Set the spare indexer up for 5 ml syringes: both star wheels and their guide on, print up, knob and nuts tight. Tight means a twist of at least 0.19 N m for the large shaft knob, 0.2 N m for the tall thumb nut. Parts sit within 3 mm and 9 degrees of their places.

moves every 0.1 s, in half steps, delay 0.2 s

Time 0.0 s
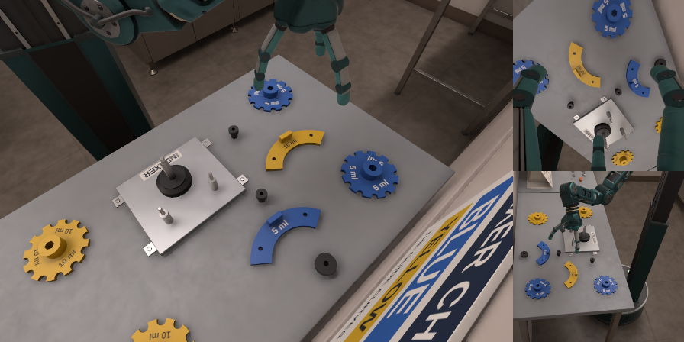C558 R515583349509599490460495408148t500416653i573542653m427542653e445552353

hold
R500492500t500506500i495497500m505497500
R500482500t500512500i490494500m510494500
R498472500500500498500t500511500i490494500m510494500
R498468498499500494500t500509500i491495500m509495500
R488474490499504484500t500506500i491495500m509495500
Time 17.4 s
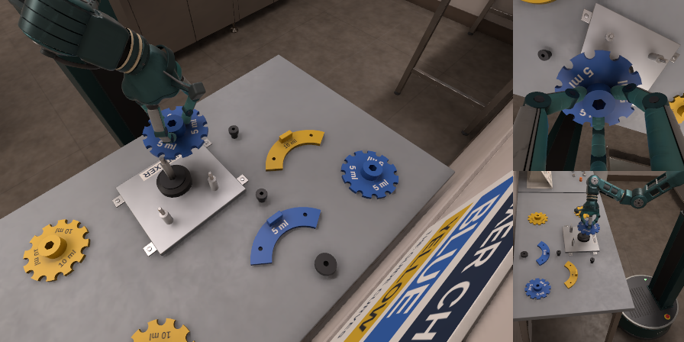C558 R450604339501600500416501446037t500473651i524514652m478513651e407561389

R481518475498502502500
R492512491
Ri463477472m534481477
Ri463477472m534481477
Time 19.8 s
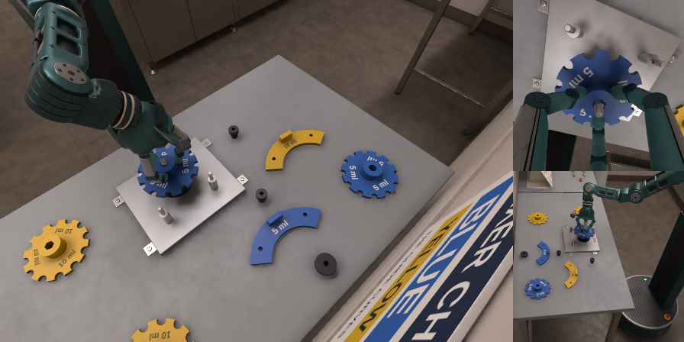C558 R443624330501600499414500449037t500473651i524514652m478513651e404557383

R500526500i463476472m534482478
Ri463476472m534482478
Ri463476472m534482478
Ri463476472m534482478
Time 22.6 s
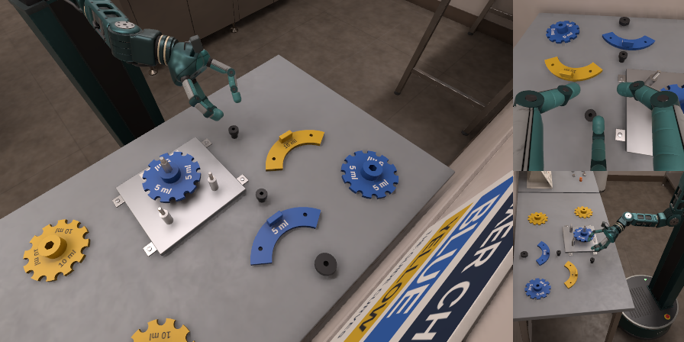C558 R475616365560563451420543457058t500463652i533519652m468519652e384582437

R550498548543504535500
R552506549543506543500
R552520549542508549500
R544538541538510552500
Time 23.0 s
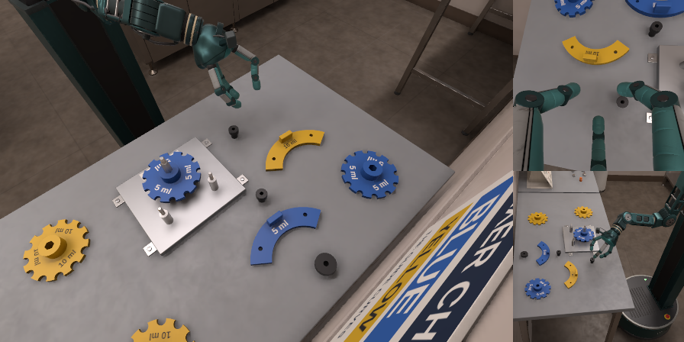C558 R485616377546584471412537470058t500463652i533519652m468519652e393581430

R534548532531508549500
R522542520521504537500
R510526510512502522500
R503512504506502511500
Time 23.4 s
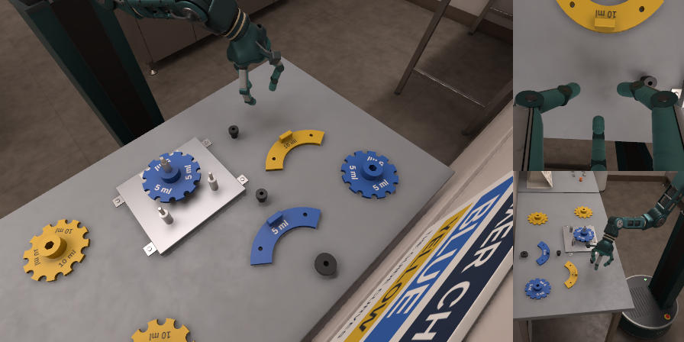C558 R493624386511599494402510482058t500463652i533519652m468519652e413574421

hold
hold
hold
R500500500
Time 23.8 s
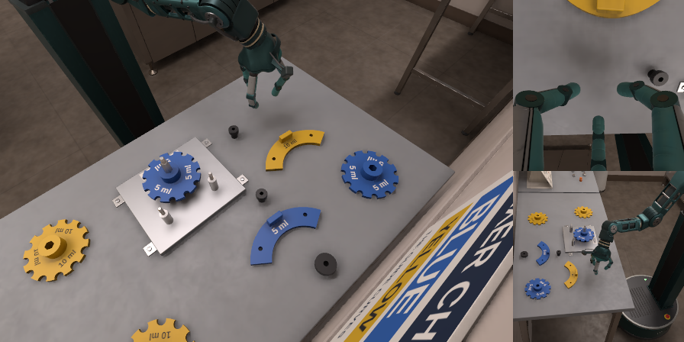C558 R494627387500600500401500483058t500463652i533519652m468519652e420570418

B506500500
B516500500
B528500500
B538500500
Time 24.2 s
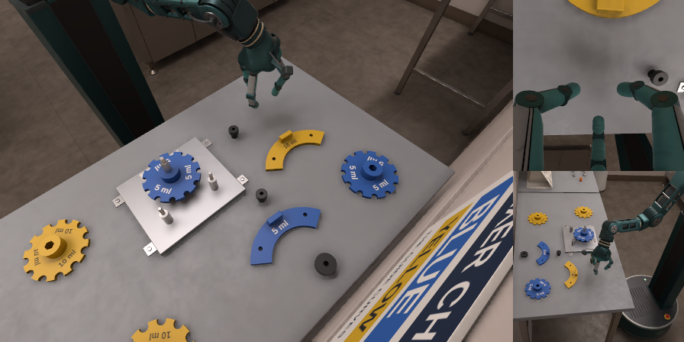C558 R495627387500600500401500483058t500463652i533519652m468519652e420570418

B548500500
B556500499
B562500499
B567500500
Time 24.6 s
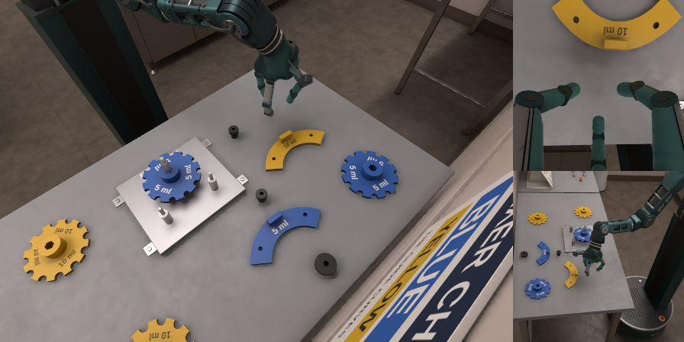C558 R504627380500600500401500483058t500463652i533519652m468519652e432570408

B569500500
B570500500
B568500500
B564500500
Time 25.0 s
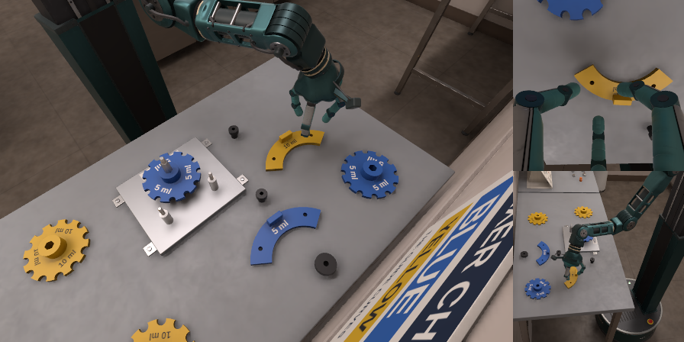C558 R527627361500600500401500483058t500463652i533519652m468519652e453570391

B558500500
B550500500
B541500500
B531500500
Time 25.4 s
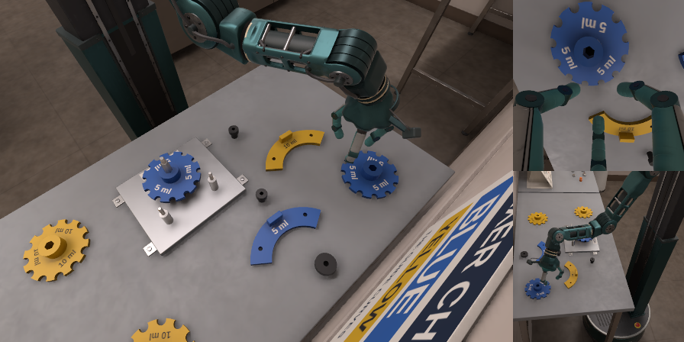C558 R549628344500600500401500483058t500463652i533519652m468519652e474570375

B520500500
hold
hold
hold
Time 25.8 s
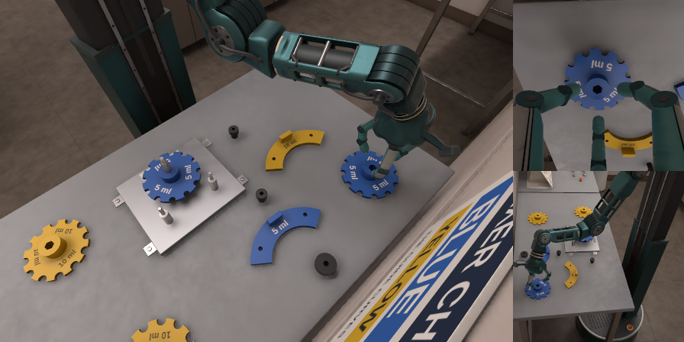C558 R560628335500600500401500483058t500463652i533519652m468519652e485570366

hold
hold
hold
R502512500
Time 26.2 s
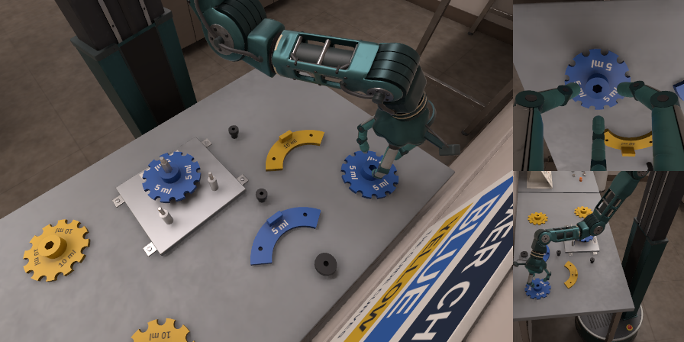C558 R559627336500600500401500483058t500463652i533519652m468519652e485570366

R500520502
R499528504
R499534504
R500546502
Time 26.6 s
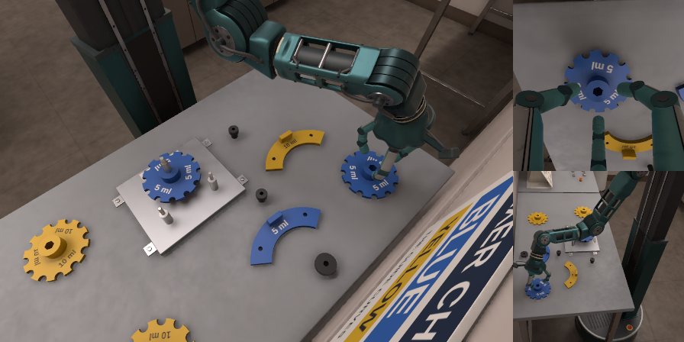C558 R560630335500600500401500483058t500463652i533519652m468519652e485570366

R500550502
R502532500500500500500
R500512500
hold
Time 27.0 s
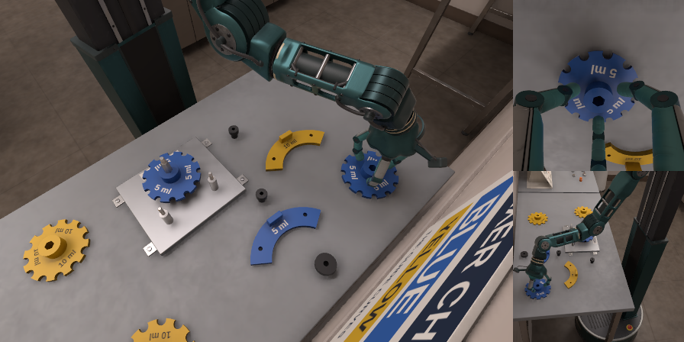C558 R559637336500600500401500483058t500463652i533519652m468519652e486570366

Rt500502500i498499500m502499500
Rt500507500i493496500m507496500
Rt500511500i490494500m510494500
Rt500511500i490494500m510494500
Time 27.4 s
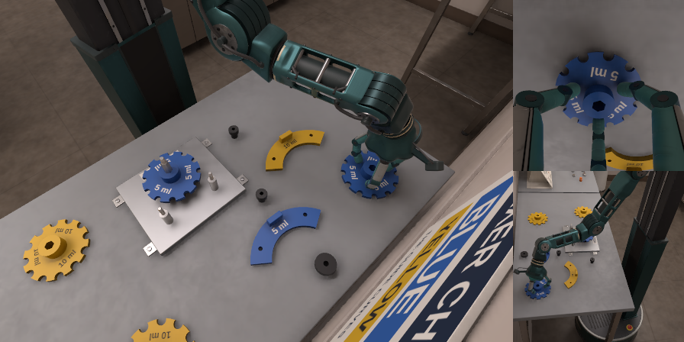C558 R559640336500600500401500483057t500463652i532519652m468518652e486570366

Rt500503499i495497498m505497498
Rt500511495i484490492m517490491
Rt500523488i470483481m531482480
Rt500530484i464479474m537479474
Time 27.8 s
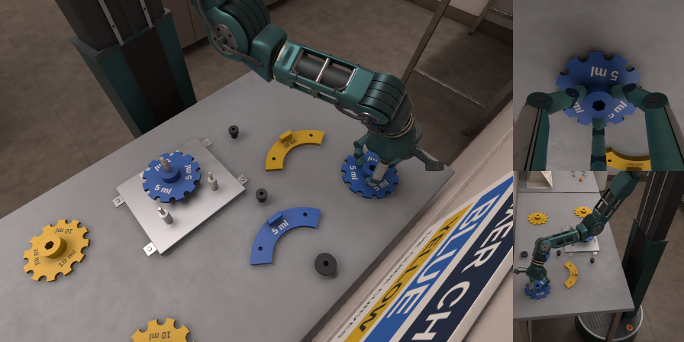C558 R560640336500600500401500483040t500472652i525514653m475514653e486570366

R500496500
R500488500t500528485i465480476
R498474500
R490448500
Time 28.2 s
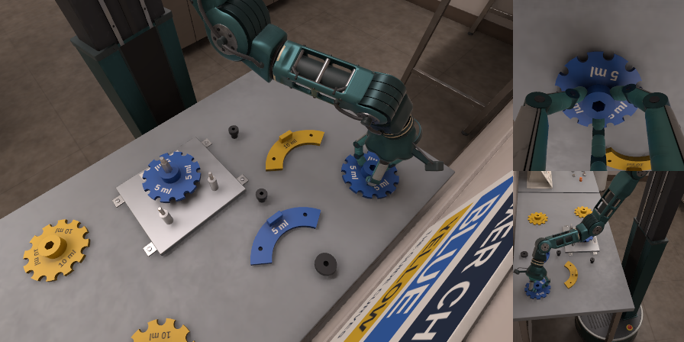C558 R559640336500600500401500483036t500474651i523513651m477513651e486570366

R477426498
R455416496
R434418496500502502500
R420422496
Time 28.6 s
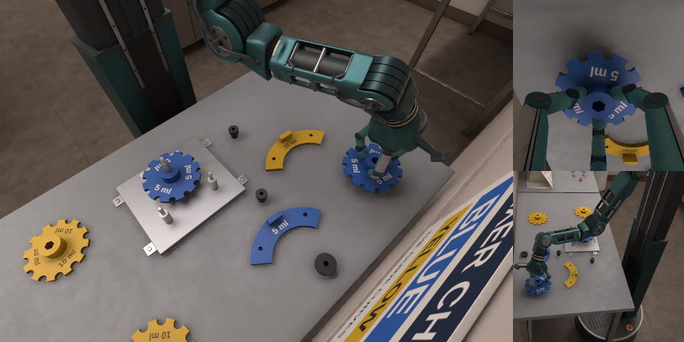C558 R558630336500600500401500483036t500474651i523513651m477513651e483572367

R414426496500504502500
R410432496502504502500
R407438495502506502500
R404456495500508502500
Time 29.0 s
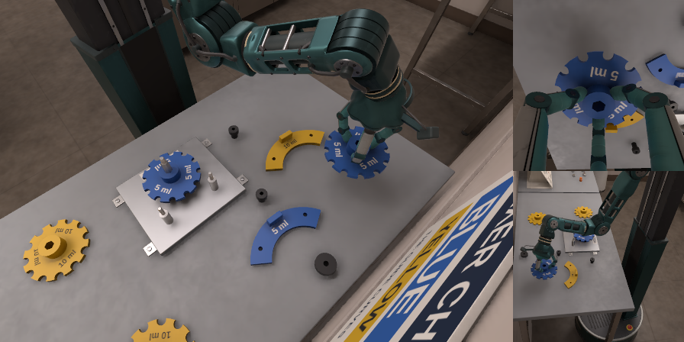C558 R545615335500600500401500484036t500474651i523513651m477513651e473576369

R397476495500508502500
R391492496500510502500
R391498496500514502500
R391500496500516502500
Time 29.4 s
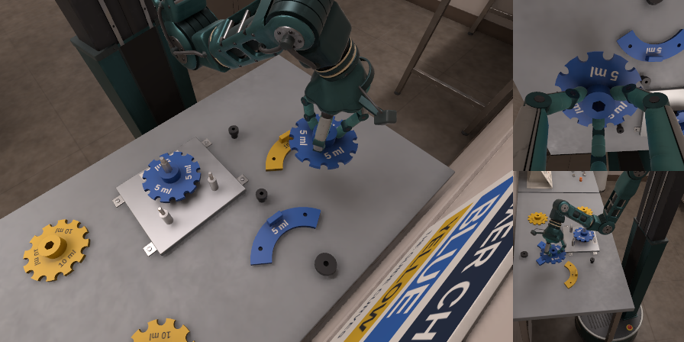C558 R525605334501600500401501489036t500474651i523513651m477513651e463579372

R391502494500518502500
R391502494500522502500
R391502496500524502500
R391500496500528502500
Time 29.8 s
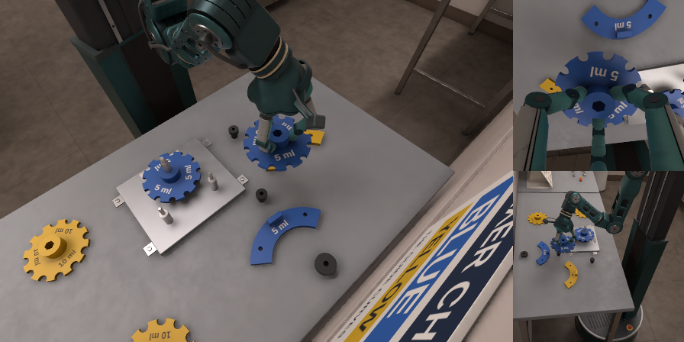C558 R500604333501600500400501501036t500474651i523513651m477513651e452582380

R393500495500530502500
R393500495500534502500
R393500493500536502500
R395502493500538502500
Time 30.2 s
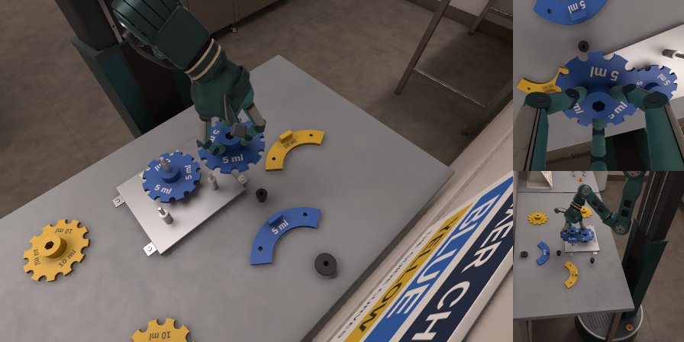C558 R478604332501600500402501520036t500474651i523513651m477513651e447582389

R399502494500538502500
R406508497501538504500
R416516497501534504500
R442520496500524502500
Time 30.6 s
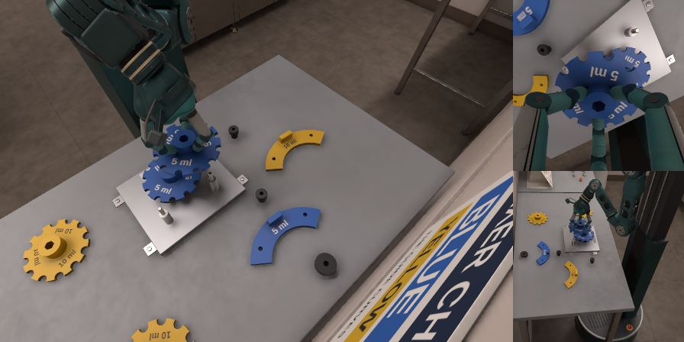C558 R456604331501600500411501545036t500474651i523513651m477513651e448582394

R467520498500512502500
R486514499
R496506499500502502500
hold
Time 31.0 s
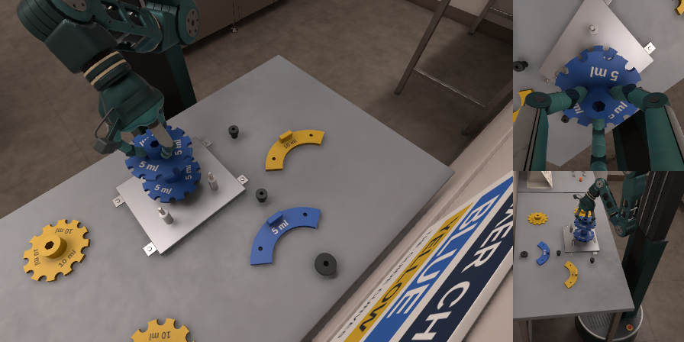C558 R444608330501600500420500560036t500474651i523513651m477513651e450582395

hold
R500502500498500500500
R502504500
R502508500
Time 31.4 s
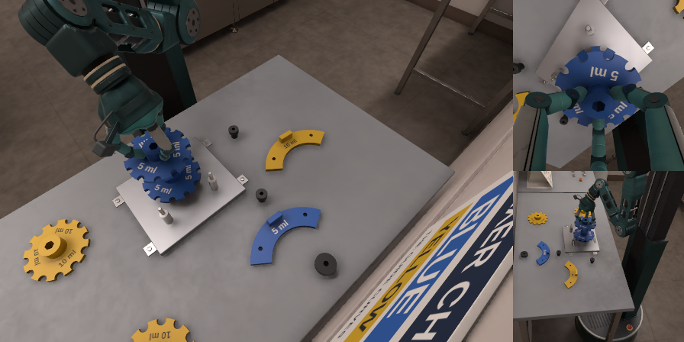C558 R443608330500600501421499561036t500474651i523513651m477513651e450582395

R502512500
R502522500
R502528500
R500528500
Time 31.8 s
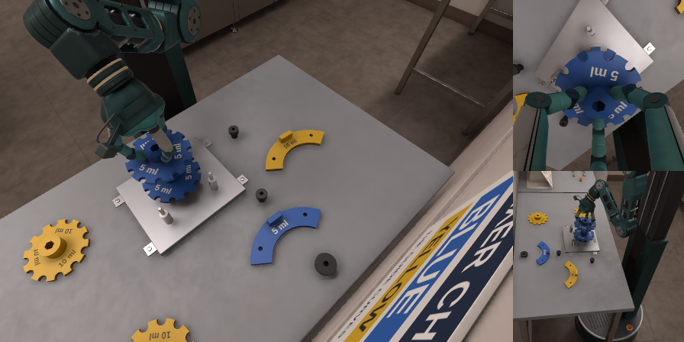C558 R443610330500600500421500561036t500474651i523513651m477513651e450582396

R500524502
R500520500
R500518500
R500518500
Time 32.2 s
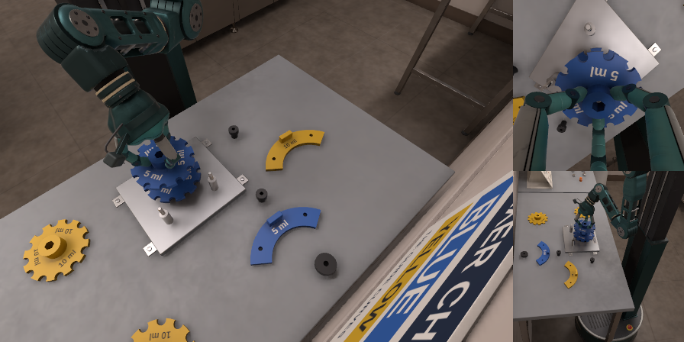C558 R444616330500600500421500561036t500474651i523513651m477513651e451581399

R500518500
R500518500
R500518500
R500514500
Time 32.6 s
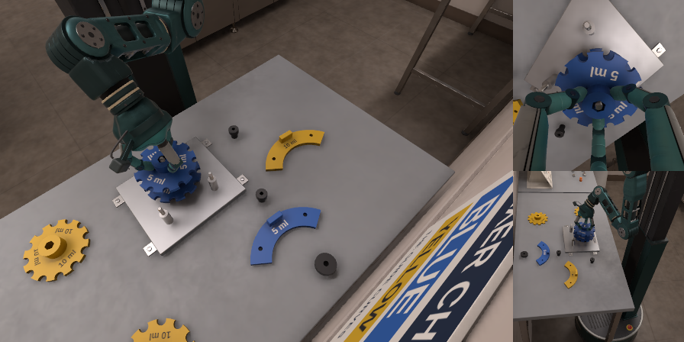C558 R444620330500600500421500561036t500474651i523513651m477513651e452581400

R500508500
hold
hold
Rt500515494i481489491m520488491
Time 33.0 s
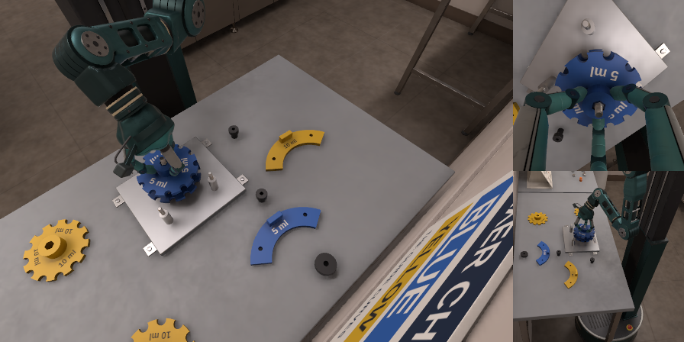C558 R444623330500600500421500561036t500474651i523513651m477513651e452581401

R500500500t500501500i499500500m501500500
Rt500499500i501500500m499500500
Rt500499500i501500500m499501500
Rt500499500i501501500m499501500
Rt500498500i501501500m499501500
Rt500492500i506504500m494504500
Rt500492500
Rt500495501i505503501
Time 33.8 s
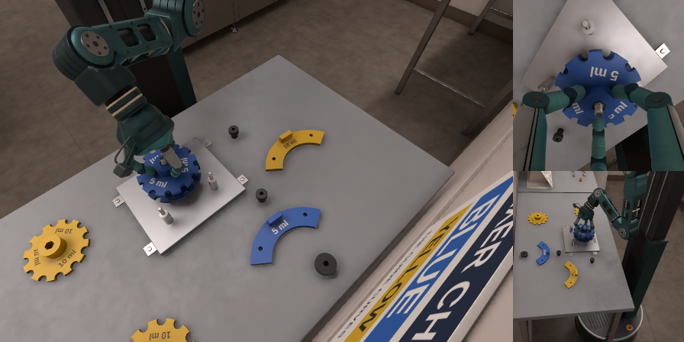C558 R444623330500600500421500561043t500471651i526515652m474515652e452581401

hold
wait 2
R500492500t500499500m499500501
R500480500
R502460500496498499500
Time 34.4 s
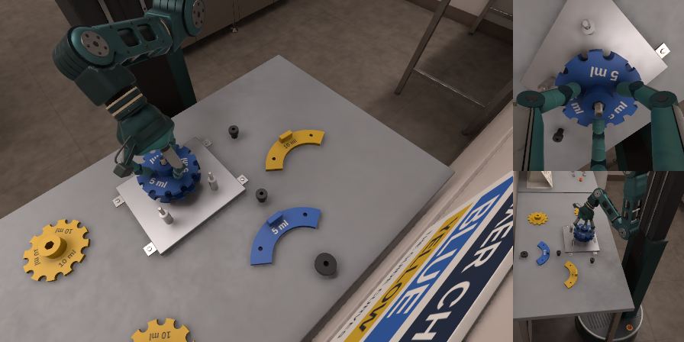C558 R444623330500600500421500561057t500463652i532519653m468518652e452581401

R506434499492494499500
R522418496480484502500
R545418492464468501500
R575440488449454499500
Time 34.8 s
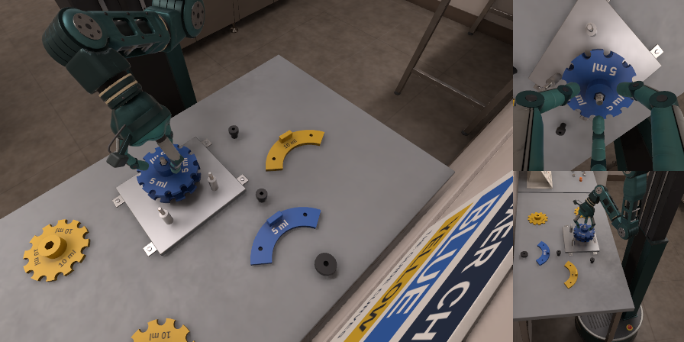C558 R444617330500600498420501560058t500462652i532519653m467519653e452581400

R598468482438442497500
R612490477433438492500
R617500474433440488500
R619504472438444485500
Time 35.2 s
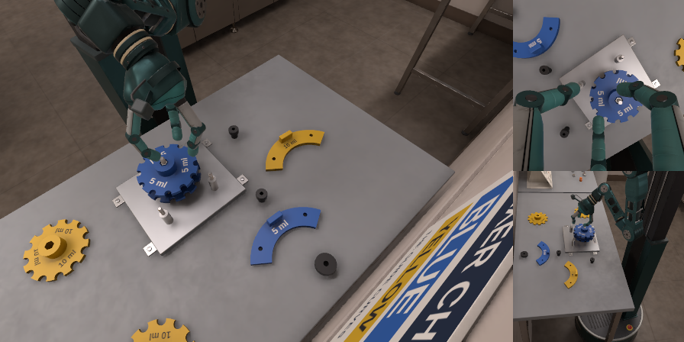C558 R455602327504595470408515536058t500462652i532519653m467519653e453579409

R619506470446450485500
R612504469463458488500
R602504471479466494500
R579502477489476498500
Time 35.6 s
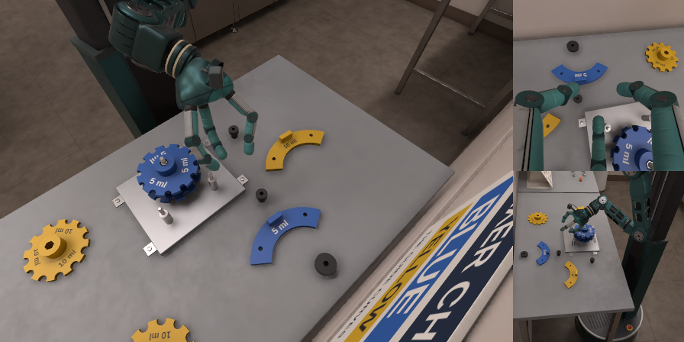C558 R483601320533570437406527481058t500462652i532519653m468519653e447577418

R548502487496486501500
R522502496500494500500
R508500501
hold
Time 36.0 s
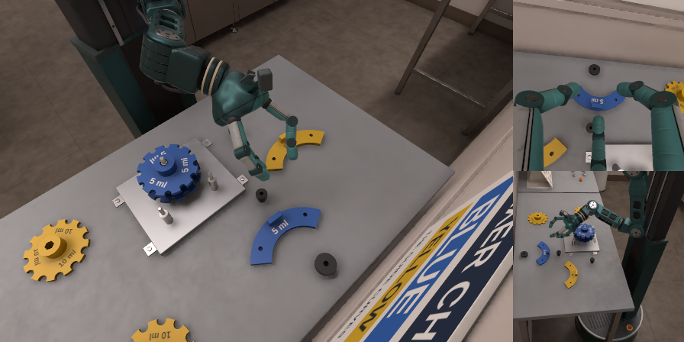C558 R500601315546563437411526462058t500462652i532519653m468519653e442580409

R500500500
hold
hold
B499500499
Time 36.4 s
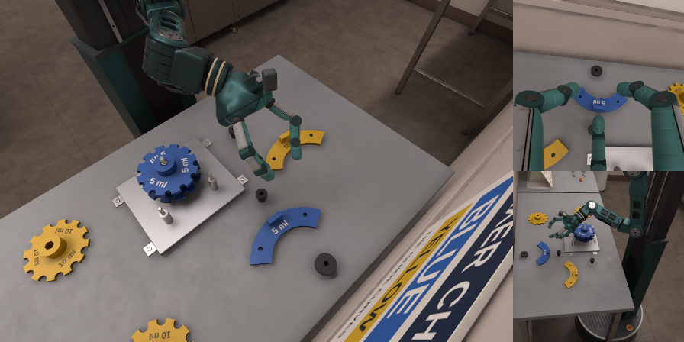C558 R501601315546563437412527461058t500462652i532519653m468519653e442580408

B495500489
B489500471
R496498501 B482501453
B479501445
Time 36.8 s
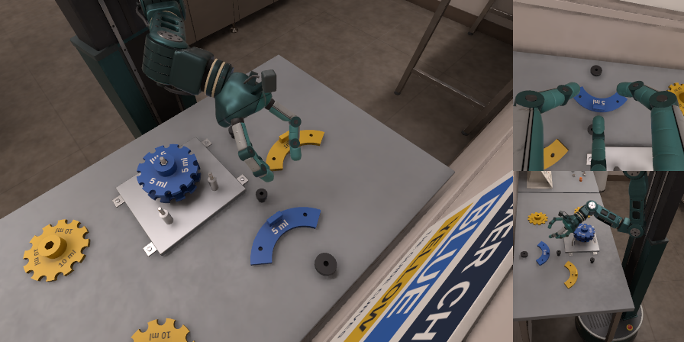C558 R500601315546563437411527462058t500462652i532519653m468519653e442580408

B480501450
B485501464
B492500483
hold
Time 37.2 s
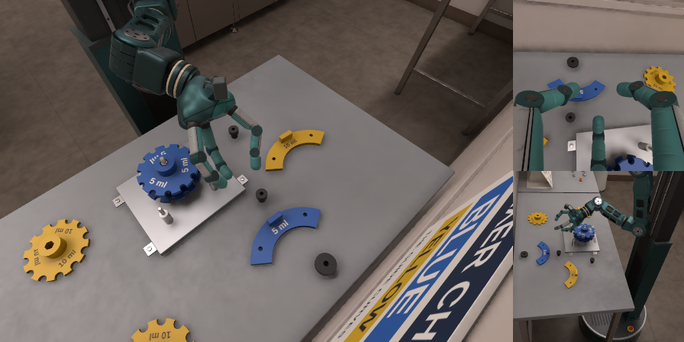C558 R481601312537563431407527475058t500462652i532519653m468519653e437580412

R508504497
hold
hold
hold
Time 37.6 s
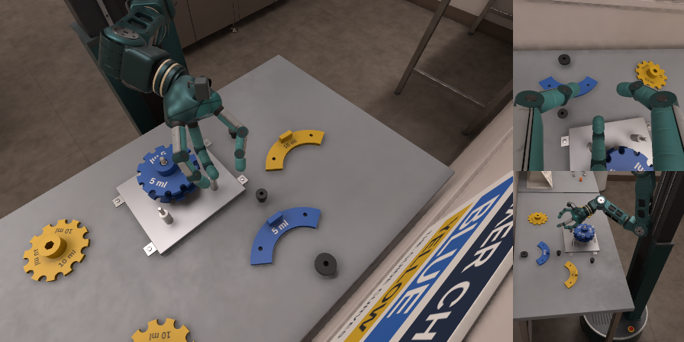C558 R477601312534563430406527478058t500462652i532519653m468519653e436580413

hold
hold
hold
hold
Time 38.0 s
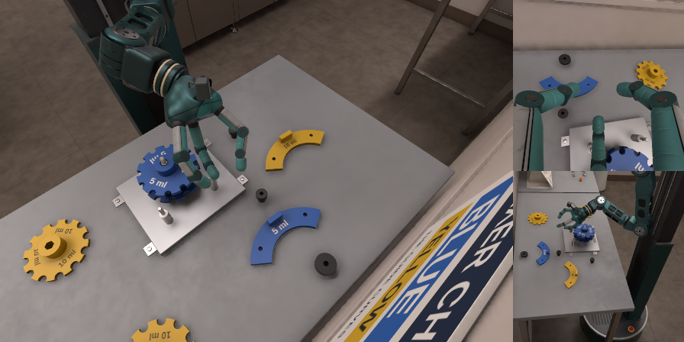C558 R477601312535563430406527478058t500462652i532519653m468519653e436580413

hold
R502500500505498503500t500505500i495497500m506497500
R508504499512496508500t500511500i491495500m510494500
R523518494522488518500t500504499i494497498m506496498
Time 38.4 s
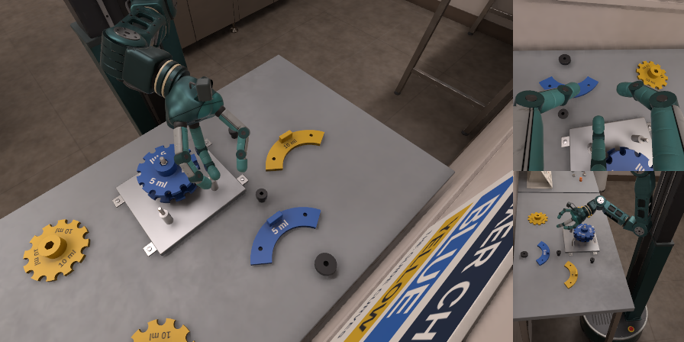C558 R477601312534563430406527478058t500462652i532519653m468519653e436580413

R539534489531480527500t500515495i481489492m519489492
R556548486539472535500t500503500i497498500m502499500
R570556483544464541500t500508498i491495497m510494497
R578558482547458544500t500496503i506503504m494504504
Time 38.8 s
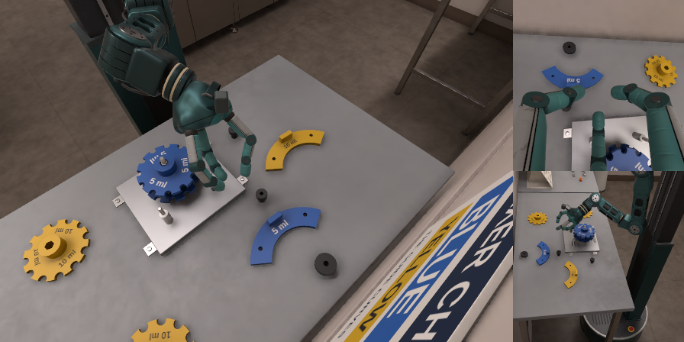C558 R482605311531576443406519473035t500472651i522512650m479512650e436582402

R576556484546458542500t500497502
R567554486543466537500
R551550491538474530500
R529536495528484519500
